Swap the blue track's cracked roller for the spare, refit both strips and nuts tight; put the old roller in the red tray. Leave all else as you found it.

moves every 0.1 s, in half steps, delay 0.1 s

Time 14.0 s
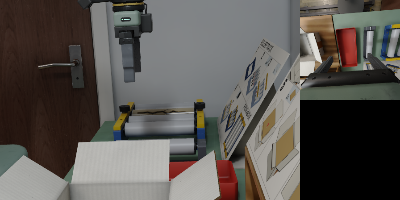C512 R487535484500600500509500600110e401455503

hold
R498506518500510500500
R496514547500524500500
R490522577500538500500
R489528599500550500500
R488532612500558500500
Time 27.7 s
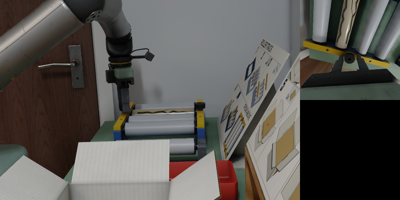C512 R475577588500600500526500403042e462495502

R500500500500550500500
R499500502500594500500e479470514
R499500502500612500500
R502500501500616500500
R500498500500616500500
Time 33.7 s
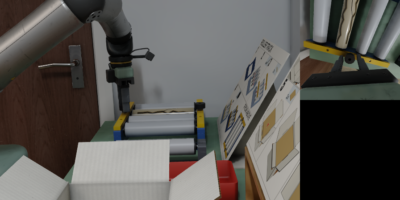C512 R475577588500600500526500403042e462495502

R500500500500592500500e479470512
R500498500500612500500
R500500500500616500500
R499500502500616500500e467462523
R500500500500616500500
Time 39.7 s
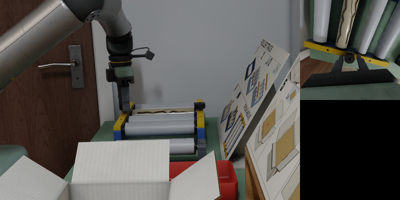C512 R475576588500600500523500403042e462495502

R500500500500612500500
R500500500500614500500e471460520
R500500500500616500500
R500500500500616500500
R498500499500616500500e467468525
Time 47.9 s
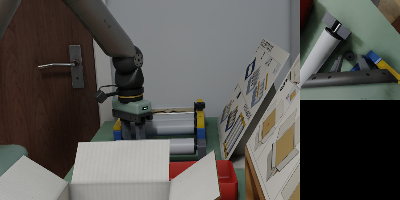C512 R483590537500600500438500579046e434469492

R512410510500518500500
R522422522501540503500e477486514
R542450541501570503500e514504523
R557478552500596500500e540516538
R563494560500606500500e553524546
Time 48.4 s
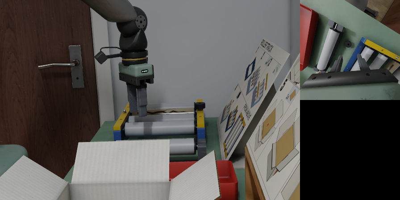C512 R488568542500600500466500594046e425464495

R563500558500608500500e554528549
R563502558500608500500
R563502560500608500500
R563502560501608498500
R563504558501608498500
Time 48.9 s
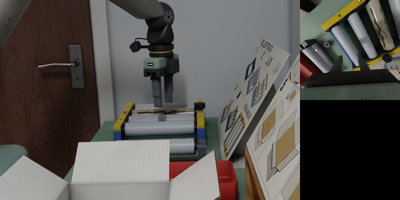C512 R505568559499600500563501578046e439472510

R562502557500608500500e541542557
R562502557500608500500e540548559
R562504557499608497500e536552564
R560502557499602497500
R549502545501584498500
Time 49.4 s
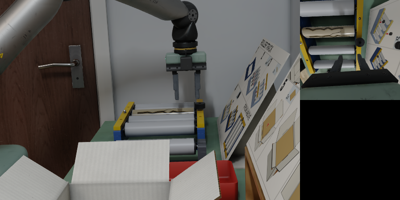C512 R523568575499600500599501485046e450484527

R534502532501560498500
R518500516501532498500
hold
hold
R500500500500500500500
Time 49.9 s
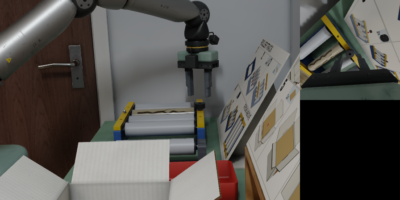C512 R531569582500600500580500441046e455493536

hold
hold
R500518500
R502536501
R502540501
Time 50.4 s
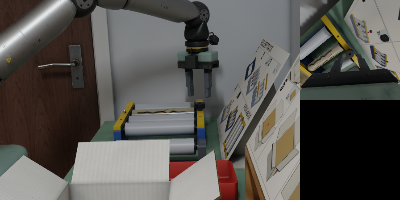C512 R531570582500600500580500441046e455493536

R500534500
R500524500
R500514500
R500506500
hold
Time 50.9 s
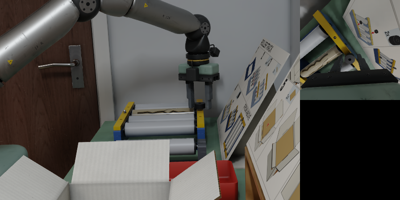C512 R531578582500600500580500441046e456496537

R500500500500500500460
R500500500500500500460
R500500500500500500460
R500500500
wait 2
R500500500500450500500
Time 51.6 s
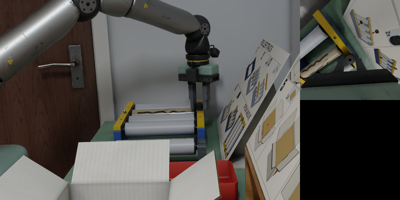C512 R531578583500600500580500441031e456496537

R500500500500400500500
R500500500500386500500e515508473
R500500500500386500500
R500498500500384500500
R500498500500384500500
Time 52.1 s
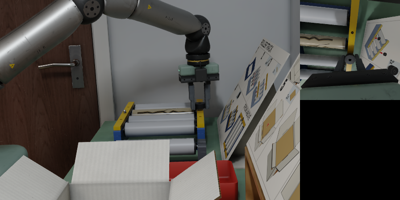C512 R531578583500600500598500518031e459497532

R500498500500384500500
R500498500500384500500
R498498499500384500500e514512475
R498498499500384500500
R498498499500384500500
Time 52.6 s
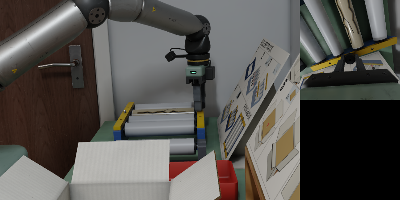C512 R531578583500600500527500596031e462500527

R498498499500384500500
R498496499500384500500
R498496499500384500500e512514481
R499496497500384500500
R499496497500384500500
